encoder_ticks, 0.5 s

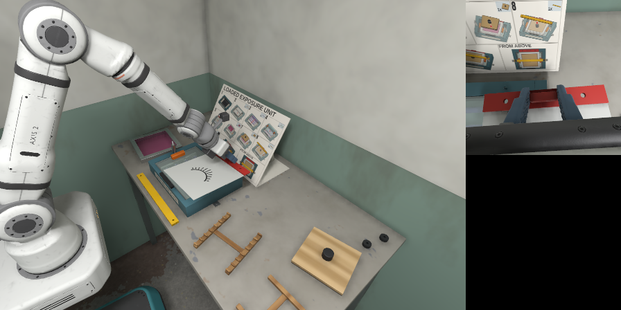R joints -4 24 120 -119 0 -66, 632 39 172, 58 4 -81, 14 -99 6, 39. Torso joints 531. Base. Camera 273 -589 735, 40 68 -61, 86 -52 -1
2002,2320,3419,689,2052,1297,39,531,0,0,2048

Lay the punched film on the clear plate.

1838,2393,3390,512,2183,1637,30,531,0,0,2048
